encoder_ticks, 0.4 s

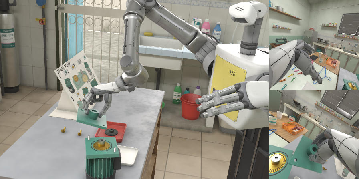R joints 121 41 -120 112 -126 64 -47, 640 -103 232, 31 4 -95, 90 -34 28, 34, tips 14 25 134, 26 75 135, 6 75 135, -11 47 60. L joints 12 62 56 123 -97 90 -125, 433 415 489, 53 -58 -62, -84 -43 -32, 104, tips 9 10 133, 25 -112 135, 7 -113 135, -11 -113 131. Torso joints 740. Base. Camera 856 1054 818, -29 -88 -38, -96 29 6
3427,2516,678,3323,615,2773,1513,34,14,25,134,26,75,135,6,75,135,-11,47,60,2189,2757,2690,3445,948,3072,624,104,9,10,133,25,-112,135,7,-113,135,-11,-113,131,740,0,0,2048

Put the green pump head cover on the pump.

3414,2424,735,3150,879,2719,1238,19,16,59,122,24,59,131,6,59,129,-11,46,60,2189,2757,2690,3447,949,3073,627,104,9,10,133,25,-112,135,7,-113,135,-11,-113,131,741,0,0,2048
